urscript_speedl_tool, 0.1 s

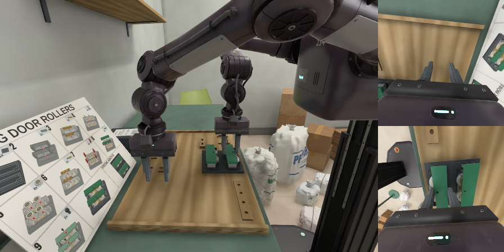R 135 339 616, 0 100 0, -100 0 5, 34. L -98 318 446, 0 100 0, -100 0 6, 40. Base. Camera 1221, -1 36 93, 100 4 0

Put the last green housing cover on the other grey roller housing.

speedl(in_tool([0.000, 0.000, 0.000, 0.00, 0.00, 0.00]), a=5) # right
rq_move(142) # right
speedl(in_tool([0.000, 0.000, 0.000, 0.00, 0.00, 0.00]), a=5) # left
rq_move(163) # left
set_base([0.000, 0.000, 0.00])
